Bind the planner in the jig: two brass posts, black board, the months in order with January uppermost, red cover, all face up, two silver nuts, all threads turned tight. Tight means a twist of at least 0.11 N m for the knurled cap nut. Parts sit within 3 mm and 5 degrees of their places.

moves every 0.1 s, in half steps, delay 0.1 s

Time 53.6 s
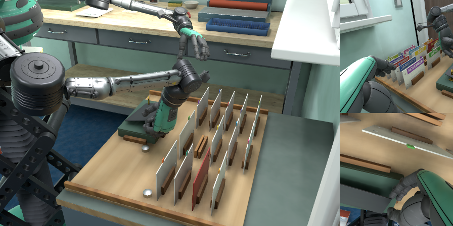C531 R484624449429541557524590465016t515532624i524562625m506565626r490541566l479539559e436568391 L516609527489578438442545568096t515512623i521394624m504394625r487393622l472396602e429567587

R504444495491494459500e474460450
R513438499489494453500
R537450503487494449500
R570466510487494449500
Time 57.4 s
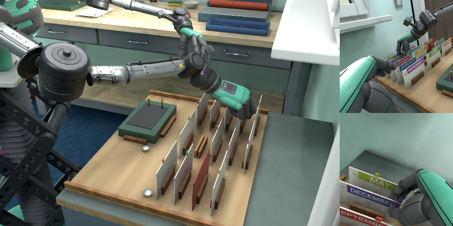C531 R552622455528592526590483460004t515536624i524555626m506556625r490541566l479539559e446568405 L516609527489578438442545568096t515512623i521394624m504394625r487393622l472396602e429567587

Rt500504500
Rt500504499i499496499m500498499
Rt501512496i498492497m499495497r500500497l500500498
Rt502520491i497489495m499491494
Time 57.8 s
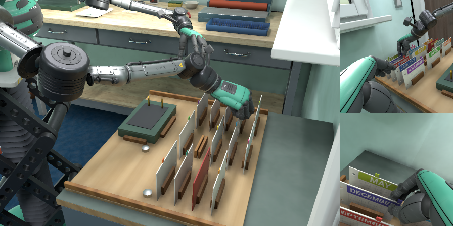C531 R552622455528592526590483460000t515538625i524552626m506552626r490541566l479539559e446567405 L516609527489578438442545568096t515512623i521394624m504394625r487393622l472396602e429567587

Rt502521491i497489495r500500497l501500497
Rt502522491i496488495m499490495r500500497
R500488500t502521491r500500497l501501498
R500470500r500500497l500500498
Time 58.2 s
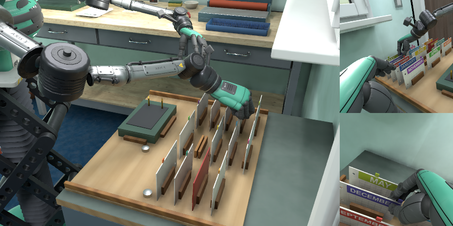C531 R552622455528592526590483460000t515539624i524551626m506551625r490541562l479539556e446568405 L516609527489578438442545568096t515512623i521394624m504394625r487393622l472396602e429567587

R500450500501500502500i498487495r500500497l500500498
R499438498502500503500
R501420497504498507500t503521491r500501497l500501498e508462486
R500402500506498510500e510452486
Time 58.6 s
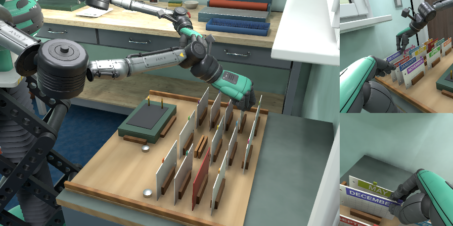C531 R552613455528592526590485460000t515539624i525549625m505551625r490541559l479540554e446564403 L516609527489578438442545568096t515512623i521394624m504394625r487393622l472396602e429567587

R485408498507500519500i496491496l500501498
R457446499511502536500r499501499
R437478497513504546500
R425500498512506549500
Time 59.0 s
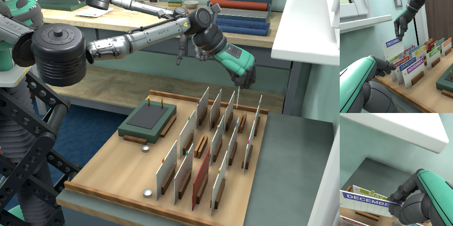C531 R547596455513594532591501459000t514538624i524547625m505551625r490542557l478541551e448556400 L516609527488578438442545568096t515512623i521394624m504394625r487393622l472396602e429567587

R423510499511506552500
R423514499511506552500
R423516499511506552500
R422520497511506552500e499502498
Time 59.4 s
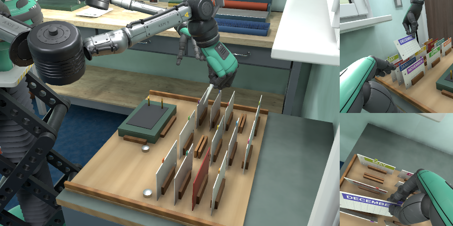C531 R530597456481589541582537457000t514538624i524547625m505551625r490542557l478541551e447555399 L516609527489578438442545568096t515512623i521394624m504394625r487393622l472396602e429567587

R422526497511504552500t505523490r500501499l500501500e497508499
R424530496511506552500e496514500
R424534496511506552500
R424538496511506552500
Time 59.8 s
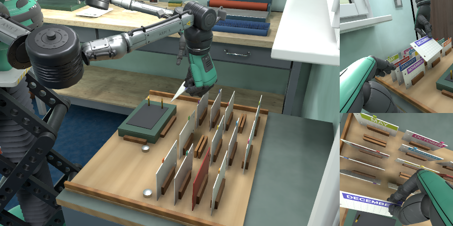C531 R512601456452572550560569459000t514538624i524547625m505551625r490543556l478542551e446557398 L516609527489578438442545568096t515512623i521394624m504394625r487393622l472396602e429567587

R428540498510506550500
R432540498508506547500
R442534499508504540500
R454528498509504532500
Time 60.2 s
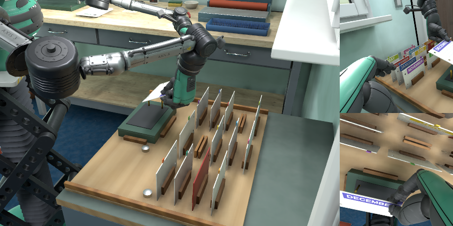C531 R496608456433546558530588464000t514538624i524547625m505551625r490543556l478542551e444563398 L516609527489578438442545568096t515512623i521394624m504394625r487393622l472396602e429567587

R464522499506502525500
R476516499502500515500
R486508500501500509500
hold
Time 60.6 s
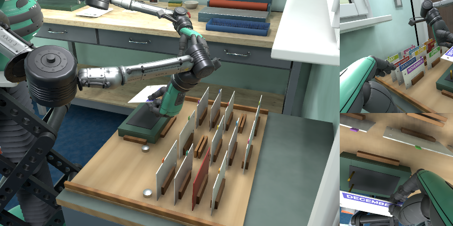C531 R488612456427530561512594468000t514538624i524547625m505551625r490543556l478542551e442567398 L516609527489578438442545568096t515512623i521394624m504394625r487393622l472396602e429567587

hold
hold
R498502501494500506500
R498506501491502513500
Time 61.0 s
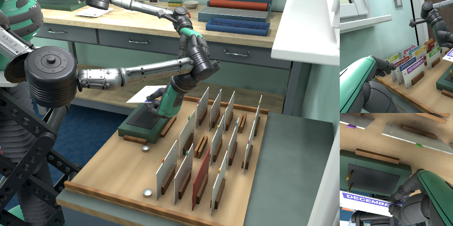C531 R487613456426529561511594468000t514538624i524547625m505551625r490543556l478542551e442567398 L516609527489578438442545568096t515512623i521394624m504394625r487393622l472396602e429567587

R499506503489502516500e519488523
R499506503487500517500
R499510503490500514500e518486524
R498514501494500509500e512490519
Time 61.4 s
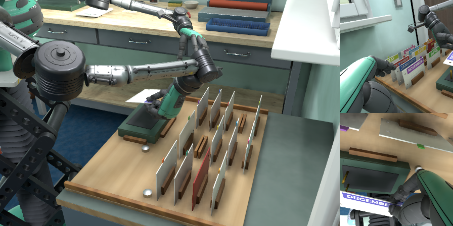C531 R487614456424525560500592461000t514538624i524547625m505551625r490543556l478542551e446566403 L516609527489578438442545568096t515512623i521394624m504394625r487393622l472396602e429567587

R499510498496500505500e506492510
Rt506524490m500489494e505494504
R500502500
hold
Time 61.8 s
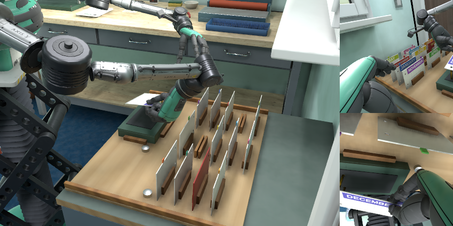C531 R486616456423523559495591458000t515538624i524547625m506551625r490543556l478542551e448564406 L516609527489578438442545568096t515512623i521394624m504394625r487393622l472396602e429567587

Rm497491495
hold
hold
R499500498502500496500
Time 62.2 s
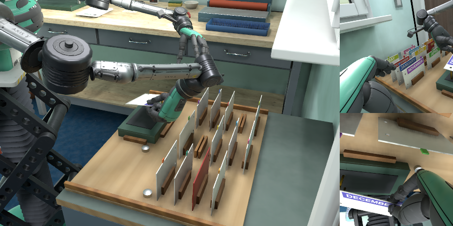C531 R486616456423523559495591458000t515538624i524547625m507551625r490543556l478542551e448564406 L516609527489578438442545568096t515512623i521394624m504394625r487393622l472396602e429567587

R501502497503498493500
R501504497
R500508500
R498510501
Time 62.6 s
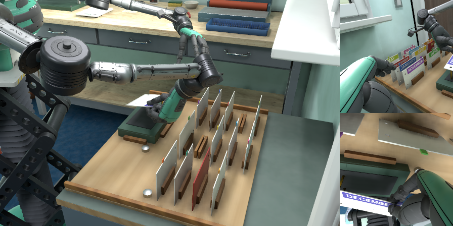C531 R487617456423525558498591459000t515538624i524547625m507551625r490543556l478542551e447564405 L516609527489578438442545568096t515512623i521394624m504394625r487393622l472396602e429567587

R498512501m498490494
R500518500
R500524500
R500526500
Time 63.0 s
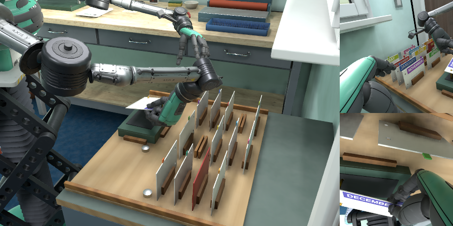C531 R486620456423525558498591459000t515538624i524547625m504551625r490543556l478542551e447565406 L516609527489578438442545568096t515512623i521394624m504394625r487393622l472396602e429567587

R500526500
R500516500
hold
hold
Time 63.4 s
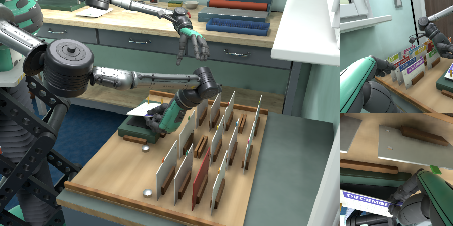C531 R487625456423525558498591459000t514538624i524547625m504551625r490543556l478542551e447567408 L516609527489578438442545568096t515512623i521394624m504394625r487393622l472396602e429567587

Rt505519493i497494498m501491495
Rt502507498i499498499m501497498
Rt500499500i500501500m500501500
Rt500499500m499501500
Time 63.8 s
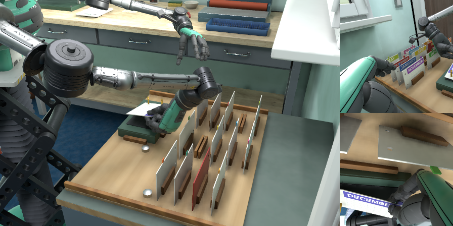C531 R487625456423525558498591459000t514537624i524548625m504551625r490543556l478542551e447567408 L516609527489578438442545568096t515512623i521394624m504394625r487393622l472396602e429567587

Rt500499500i501503501m499502500
Rt501499500i501504502m499503500
Rt501496499i500506500m500506500r500499501l500499501
Rt501494499i501514500m501507500r500499502l500500503
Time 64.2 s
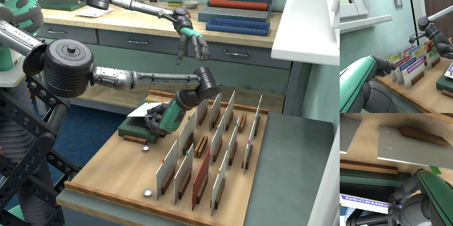C531 R487625456423525558498591459002t514534625i524549625m503554625r490543556l478542551e447567408 L516609527489578438442545568096t515512623i521394624m504394625r487393622l472396602e429567587

Rt500497500i501514501m502506500r500498506l500499504
Rt500501500i500508500r500499504l501498506
Ri499501500
R497498499t500502500i499499500m501501501r500500502l501500502
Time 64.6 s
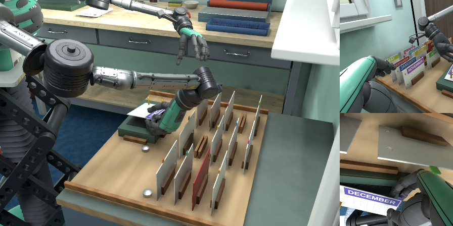C531 R487625456423525558498591459016t515530624i525562626m505560625r490541561l478540556e447567408 L516609527489578438442545568096t515512623i521394624m504394625r487393622l472396602e429567587

R497496499501500497500m501502501l500500502
R499494498500500496500m502501500r500500502
R498494494498500494500m501500500r500500502
R493496481496500490500r500500502l501499501
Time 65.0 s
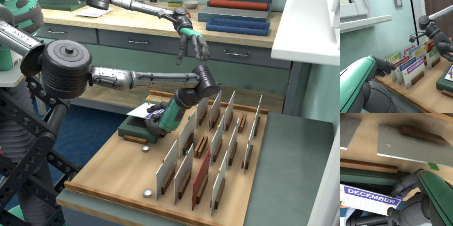C531 R486624456423527558500591459015t515532624i524561626m506562626r490541563l478540559e447567407 L516609527489578438442545568096t515512623i521394624m504394625r487393622l472396602e429567587

R485496469495500489500r500500502
R485494462497500488500l501500500
R488490465497498483500
R492474476495496473500
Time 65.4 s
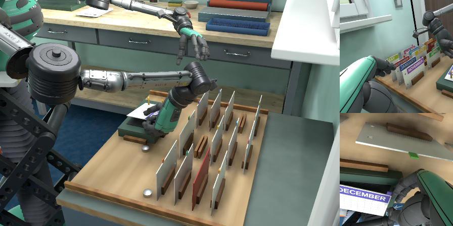C531 R484624450426534557507590456014t515532624i524561626m507562626r490541565l479539560e442565397 L516609527489578438442545568096t515512623i521394624m504394625r487393622l472396602e429567587

R499458491493492462500e474464443
R505448497490490454500
R508448502490490450500
R522458512491490449500
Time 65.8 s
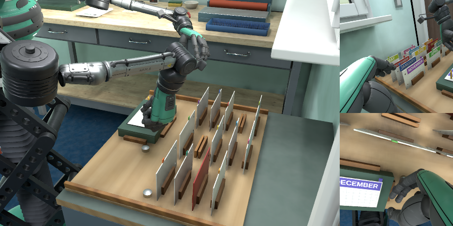C531 R484617447435557551533581452014t515532624i524561626m507562626r490541566l479539560e437559386 L516609527488578438442545568096t515512623i521394624m504394625r487393622l472396602e429567587

R539472525491490449500
R554484537490490447500
R563490543490488447500
R564494545490488447500
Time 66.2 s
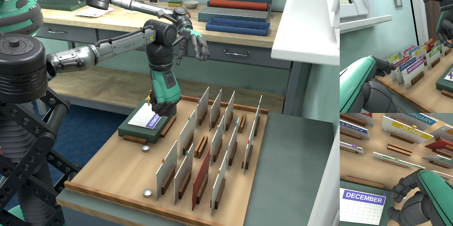C531 R493611451460582541565558450014t515532624i524561626m507562626r490541566l479539560e435555383 L516609527489578438442545568096t515512623i521394624m504394625r487393622l472396602e429567587

R564496545492490446500
R565496547492490446500
R564500545490490447500e519508526
R558506539490490447500e515510524
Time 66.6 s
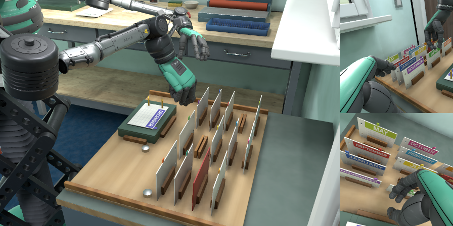C531 R509610460492594533585524453014t515532624i524561626m507562626r490541566l479539560e439557387 L516609527489578438442545568096t515512623i521394624m504394625r487393622l472396602e429567587

R551514532491492451500
R533524519493494462500
R518528505496494474500
R506522498498498485500
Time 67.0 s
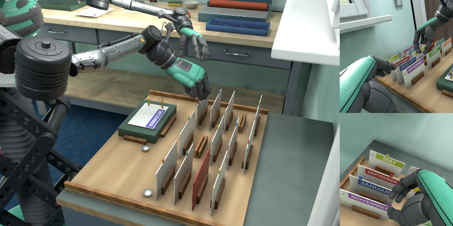C531 R521612467522594526591490459014t515532624i524561626m507562626r490541566l479539560e441560392 L516609527489578438442545568096t515512623i521394624m504394625r487393622l472396602e429567587

R501510497500500493500
R500504500
hold
hold
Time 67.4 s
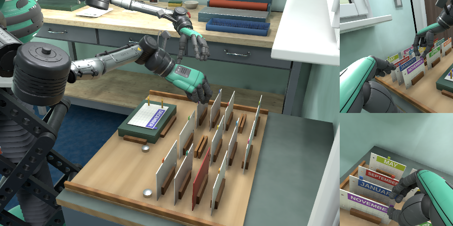C531 R522615467528592526590483460014t515532624i524561626m507562626r490541566l479539560e440562392 L516609527489578438442545568096t515512623i521394624m504394625r487393622l472396602e429567587

hold
R499514498498500501500
R497528499
R498532501
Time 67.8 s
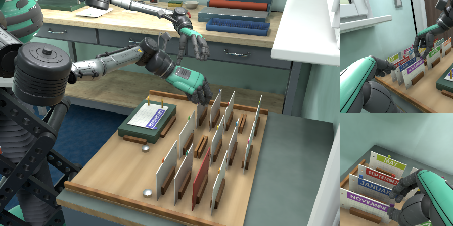C531 R522617466528593525590484460014t515532624i524561626m507562626r490541566l479539560e440563392 L516609527489578438442545568096t515512623i521394624m504394625r487393622l472396602e429567587

R500528500
R500516500
hold
hold
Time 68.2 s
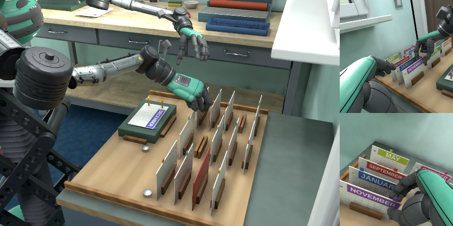C531 R522622467528593525590483460014t515532624i524561626m507562626r490541566l479539560e440565393 L516609527489578438442545568096t515512623i521394624m504394625r487393622l472396602e429567587

hold
Rt500504500i500494500m500494500
hold
Rt500504500i500494499m500494499
Rt500504500i500494499m500494499
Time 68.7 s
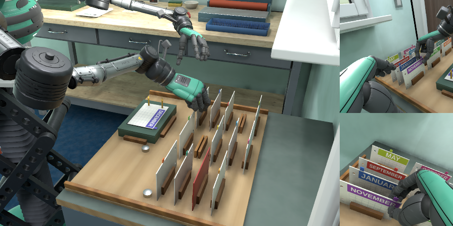C531 R522622467528593525590483460006t515535624i524556626m507556626r490541566l479539560e440565393 L516609527489578438442545568096t515512623i521394624m504394625r487393622l472396602e429567587

Rt500504500i500495500m500495500
Rt500504500
Rt501504499i499499499m499499499
Rt502513495i498495497m499495496r500500498l500500498
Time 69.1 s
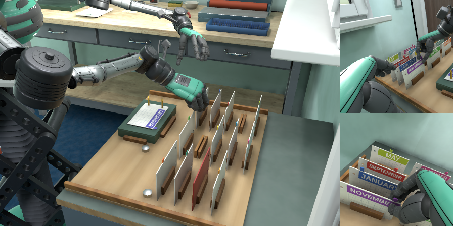C531 R522622467528593525590483460000t515538625i524552626m507552626r490541566l479539560e440565393 L516609527489578438442545568096t515512623i521394624m504394625r487393622l472396602e429567587

R500490500t502520491i497492495m499491494r500500497
R500470500t502520491i498490496r500500497l501500497
R502450499501500502500t502520492m499490495r500500497e506472491
R501438497503502505500r500500497l501501497
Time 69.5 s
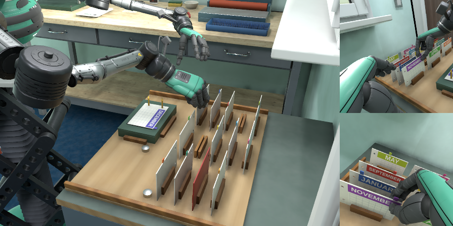C531 R522618467528593525590484460000t515540623i524552625m506552624r490541562l479539557e440564393 L516609527489578438442545568096t515512623i521394624m504394625r487393622l472396602e429567587

R499424498505502511500r500500497
R499406498509504518500r500501497l500500498
R491416494511504529500r500501497l500500498
R476460489511506540500
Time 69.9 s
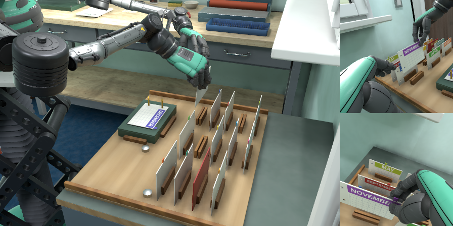C531 R521600466519593530590495458000t515540624i524552625m506552625r490541559l479540554e441557391 L516609527489578438442545568096t515512623i521394624m504394625r487393622l472396602e429567587

R467496485511506547500r500501498l500501498
R464510485510506550500e503490501
R464512485510506550500e506490506
R463512486510506550500r499501499l500501499
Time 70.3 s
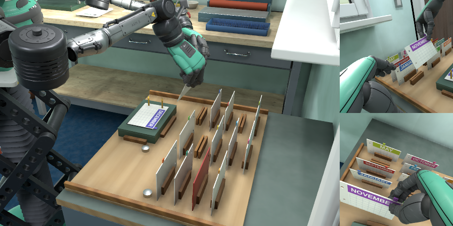C531 R513599463488592538584530455000t515540624i524552625m506552625r490542557l478541552e442553390 L516609527489578438442545568096t515512623i521394624m504394625r487393622l472396602e429567587

R463514486511506552500
R463518486511506552500
R463518486510506550500i497490496
R463522486510506550500
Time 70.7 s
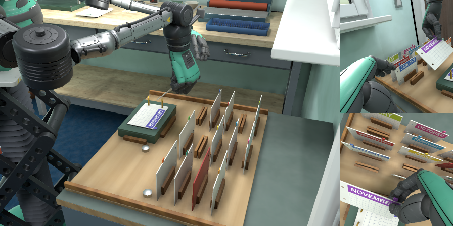C531 R503602461457577547564563456000t515540624i524552625m506552625r490543556l478542551e443554392 L516609527489578438442545568096t515512623i521394624m504394625r487393622l472396602e429567587

R463526486512506549500
R463530486512506549500
R464530485509506549500
R466528488509506544500
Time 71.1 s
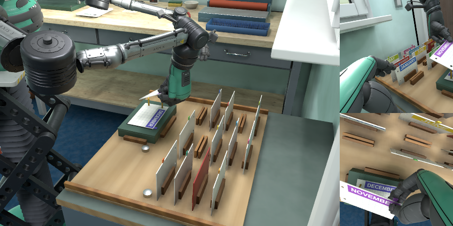C531 R494607458435552556534585460000t515540624i524551625m506552625r490543556l478542551e444558395 L516609527489578438442545568096t515512623i521394624m504394625r487393622l472396602e429567587

R472526489508504535500
R476520492506504529500
R482514495505502523500
R488510496502502515500
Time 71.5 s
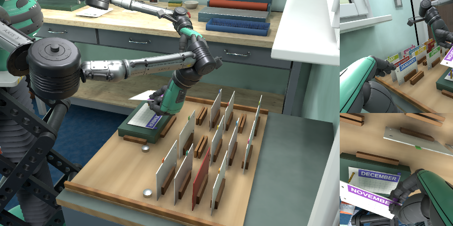C531 R488612456426530561509593465000t515540624i524551625m506552625r490543556l478542551e444563399 L516609527489578438442545568096t515512623i521394624m504394625r487393622l472396602e429567587

R493506497501500509500
R497502499
hold
Ri497489495
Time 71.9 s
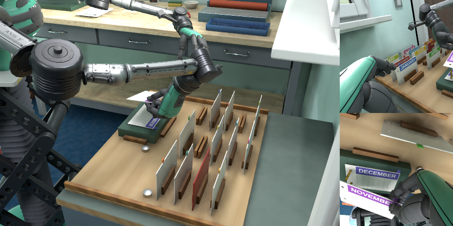C531 R487613456425525561504594466000t515540624i524551625m506552625r490543556l478542551e445564400 L516609527489578438442545568096t515512623i521394624m504394625r487393622l472396602e429567587

hold
hold
R499508498502500499500
R497514499504500500500
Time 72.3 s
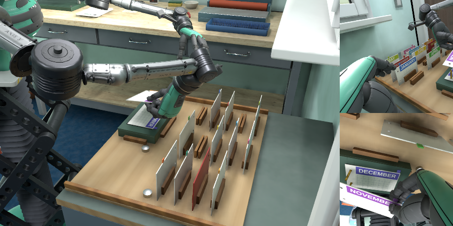C531 R487613456425525561504594466000t515540624i525550625m506552625r490543556l478542551e445564400 L516609527489578438442545568096t515512623i521394624m504394625r487393622l472396602e429567587

R497516499506500498500
R498516501505500497500
R498514501
R498510501
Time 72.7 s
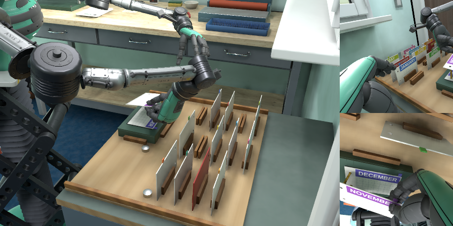C531 R487617456425524562505595469000t515540624i525550625m506552625r490543556l478542551e444566400 L516609527489578438442545568096t515512623i521394624m504394625r487393622l472396602e429567587

R500510500
R500512500e503498501
R500518500
R500524500
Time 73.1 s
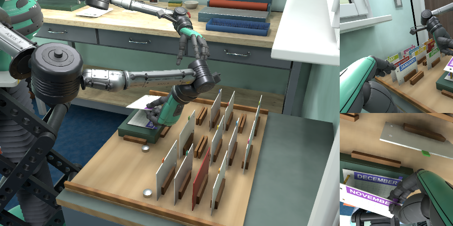C531 R486619456425524562505595469000t515540624i525550625m506552625r490543556l478542551e444566401 L516609527489578438442545568096t515512623i521394624m504394625r487393622l472396602e429567587

R500528500
R500526500
R500516500
hold
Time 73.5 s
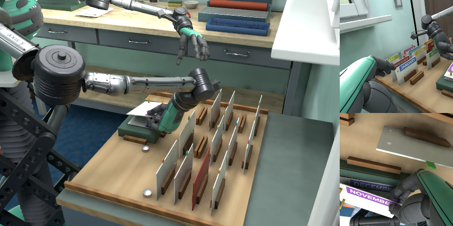C531 R487625456425524562505595469000t515540624i525550625m506552625r490543556l478542551e444568403 L516609527489578438442545568096t515512623i521394624m504394625r487393622l472396602e429567587

hold
hold
Rt501510497i498495498m500495498
Rt499500500i500499500m500499500
Rt500499500i500501500m500501500
